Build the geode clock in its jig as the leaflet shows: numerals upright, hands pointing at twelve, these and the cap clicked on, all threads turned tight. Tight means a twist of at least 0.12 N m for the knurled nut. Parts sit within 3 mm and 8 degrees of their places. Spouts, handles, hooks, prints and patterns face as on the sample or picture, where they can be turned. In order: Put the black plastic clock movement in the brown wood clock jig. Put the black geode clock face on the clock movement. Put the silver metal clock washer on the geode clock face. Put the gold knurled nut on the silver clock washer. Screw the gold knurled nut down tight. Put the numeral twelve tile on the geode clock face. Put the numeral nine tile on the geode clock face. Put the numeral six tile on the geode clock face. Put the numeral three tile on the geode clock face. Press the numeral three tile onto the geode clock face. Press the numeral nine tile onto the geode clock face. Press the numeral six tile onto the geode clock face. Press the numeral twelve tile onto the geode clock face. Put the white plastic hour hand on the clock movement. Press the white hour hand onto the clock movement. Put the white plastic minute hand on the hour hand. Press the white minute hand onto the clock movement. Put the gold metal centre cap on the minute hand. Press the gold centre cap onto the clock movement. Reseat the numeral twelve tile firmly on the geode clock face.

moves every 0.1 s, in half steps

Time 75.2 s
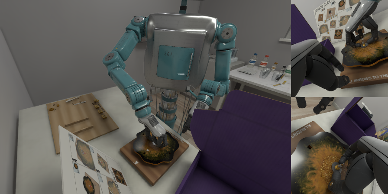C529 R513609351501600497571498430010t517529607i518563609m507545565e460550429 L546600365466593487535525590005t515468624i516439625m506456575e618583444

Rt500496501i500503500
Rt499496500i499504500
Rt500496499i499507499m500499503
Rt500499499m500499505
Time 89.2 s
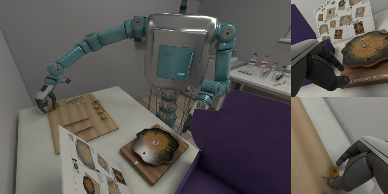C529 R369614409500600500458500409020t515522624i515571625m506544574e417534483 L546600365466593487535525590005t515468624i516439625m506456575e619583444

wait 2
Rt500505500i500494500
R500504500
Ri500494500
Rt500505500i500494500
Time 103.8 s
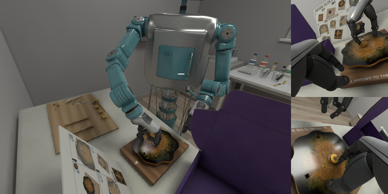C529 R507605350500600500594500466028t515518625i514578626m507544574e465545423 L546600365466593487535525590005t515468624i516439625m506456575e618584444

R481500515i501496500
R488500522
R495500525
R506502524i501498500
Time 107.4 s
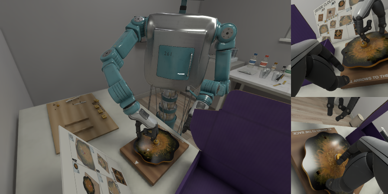C529 R505604356500600500594500466025t515518625i516572625m507544574e457547428 L546600365466593487535525590005t515468624i516439625m506456575e618583444

R522502512i500502500
R515500505i500504501
hold
Ri500506501
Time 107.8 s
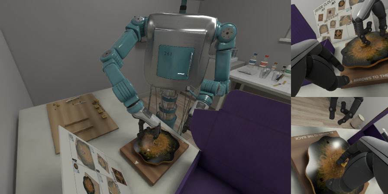C529 R507604358500600500594500466024t515518625i516571625m507544574e457547428 L546600365466593487535525590005t515468624i516439625m506456575e619583444

Ri499507501
Rt500501500
R504492500
R503480498i499507500
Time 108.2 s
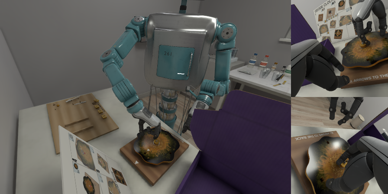C529 R508604358500600500594500466025t515518625i516573626m507544574e457547428 L546600365466593487535525590005t515468624i516439625m506456575e618583444

R504466495i499507500
R506456494500498500500i499502500
R511454491500494500500i500497500
R516460485500492500500
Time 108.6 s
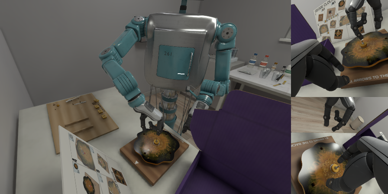C529 R509595357500600500595500468027t515519625i515578626m507544574e457544426 L546600365466593487535525590005t515468624i516439625m506456575e619583444

R523474480500492500500
R526488481500492500500
R522506483500492500500i500499500
R516522487500494500500
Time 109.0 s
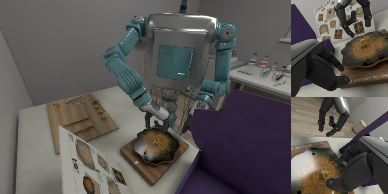C529 R514593353500600500596500474026t515519625i515575626m507544574e464541422 L546600365466593487535525590005t515468624i516439625m506456575e618583444

R509534492500496500500
R504540495
R502540499
R502536499
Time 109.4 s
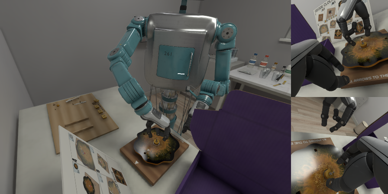C529 R515600352500600500597500476025t515519625i515575626m507544574e469543421 L546600365466593487535525590005t515468624i516439625m506456575e618583444

R500528500
R500520500
R500510500
hold
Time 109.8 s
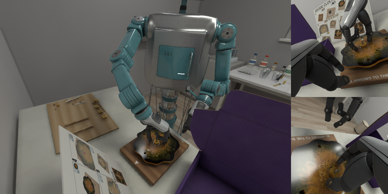C529 R515605352500600500597500475025t515519625i515575626m507544574e471544421 L546600365466593487535525590005t515468624i516439625m506456575e618583444

hold
Rt500504500i500496500
Rt500505500i500494500
Rt500505500i500494500
Rt500505500i500494500
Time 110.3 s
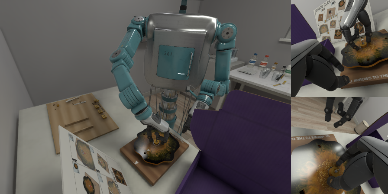C529 R515605352500600500597500475018t515523625i515569626m507544574e471544421 L546600365466593487535525590005t515468624i516439625m506456575e619583444

Rt500505500i500494500
Rt499505500i500494500
Rt500505500i501493500
Rt500503500i501493500
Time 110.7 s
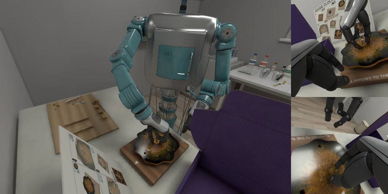C529 R515605352500600500597500475010t515528625i515562626m507544574e471544421 L546600365466593487535525590005t515468624i516439625m506456575e619583444

Rt500500499i501493500
Rt500509497i501491497
Rt502523492i503480491m500500497
Rt504535486i506471484
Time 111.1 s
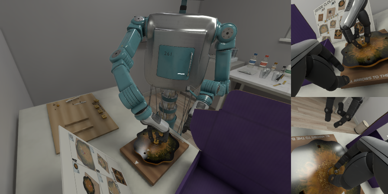C529 R515605352500600500597500475008t515529624i516559625m507544573e471544421 L546600365466593487535525590005t515468624i516439625m506456575e619583444

Rt504535486i506470484m500500497
Rm500500497
Rm500500497
R500502500m500500497
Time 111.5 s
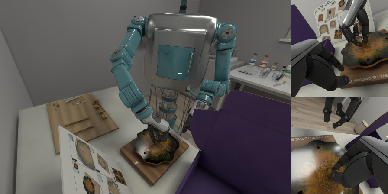C529 R515604352500600500597500475000t516534623i517554624m507544569e471544421 L546600365466593487535525590005t515468624i516439625m506456575e618583444

Rt503527488i505476487m500500497
R498508501500502500500
R498508501500512500500t503528487i505475486m500500497
R500508500500526500500
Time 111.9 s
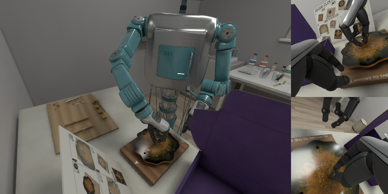C529 R516604352500600500595500470000t515534623i517554624m507544566e469545422 L546600365466593487535525590005t515468624i516439625m506456575e619583444

R498508501500548500500m500500497e454516525
R498510501500568500500e447520532
R498510501500580500500e462532537
R499510503502586499500e481538534
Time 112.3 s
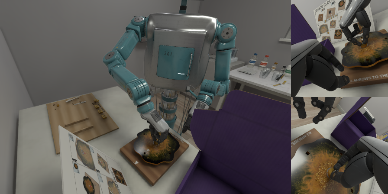C529 R515604351500600500569500428000t514535623i517555624m507544563e461549427 L546600365466593487535525590005t515468624i516439625m506456575e619583444

R499510503502590499500
R498510501500592500500
R498510501500588500500
R498510504500580500500e537524502
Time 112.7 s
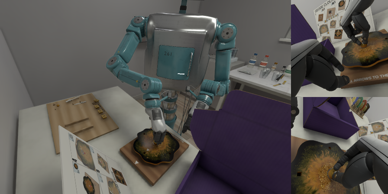C529 R516604351501600499513499401000t509535622i517555624m507544563e463555431 L546600365466593487535525590005t515468624i516439625m506456575e619583444

R498508504500560500500e531512497
R498508504501538502500
R496508505501520502500
hold
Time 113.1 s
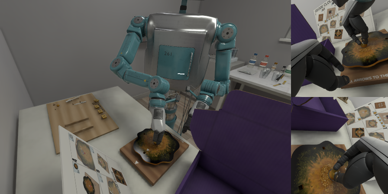C529 R516604351500600498490498401000t506536622i517555624m507544563e468557430 L546600365466593487535525590005t515468624i516439625m506456575e619583444

R495508503503504501500
hold
hold
R500500500500500500500
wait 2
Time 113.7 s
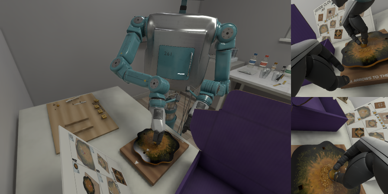C529 R516604351500600498490498401000t506536622i517555624m507544563e468557431 L546600365466593487535525590005t515468624i516439625m506456575e618583444

hold
Rt512526489m500501499
Rt511520492i503481490m500500501
Rt510504499i500498498m500500502
Rt508490502i498513501m499499506
Rt509487503i498516502m499499510
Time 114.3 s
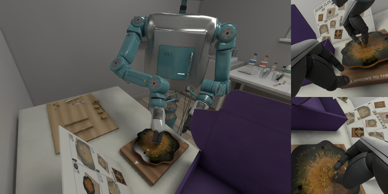C529 R515604351500600498489498401004t510533623i516560624m506544567e468557430 L546600365466593487535525590005t515468624i516439625m506456575e619583444

Rt509485502i498517502
Rt506488502i499507501
Rt502497500
Rt499501500
Rt498503500
